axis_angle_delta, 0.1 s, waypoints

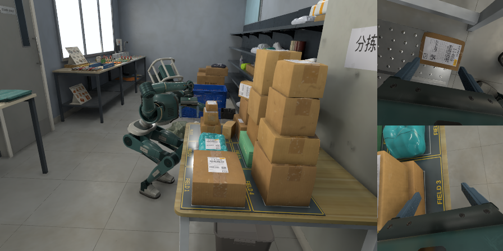R 382 -270 831, 29 -49 -82, -86 -50 0, 100. L 399 128 277, 10 -24 -97, -92 -39 0, 96. Base. Camera 1012 -1654 1307, -39 86 -34, 91 42 3

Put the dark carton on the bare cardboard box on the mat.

right position: 0.0 0.0 -0.1; rotation: -0.94 -0.14 0.31 0.4
left position: 1.2 -5.0 -2.0
base: 0.0 0.0 0.0
